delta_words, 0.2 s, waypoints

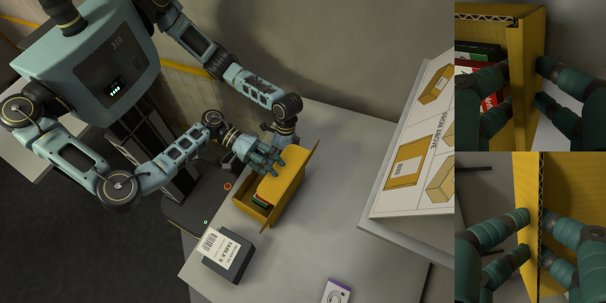R -8 645 344, 75 32 -57, -25 95 20, 0, tips 19 -6 129, 19 7 131, -19 8 130, -19 -6 130. L 14 805 461, -13 97 -23, 59 26 77, 4, tips 19 10 130, 19 -10 131, -19 -10 130, -19 10 130. Base. Camera 854, -19 82 54, 98 22 0

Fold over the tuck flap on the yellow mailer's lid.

R right 20 down 27 near 16 tipnear 6 tipright 7t500513494i500478486m500478486r500520489 L right 1 down 1 tipaway 0 close 4t500486493i500523488m500522488r500478488 B500500500
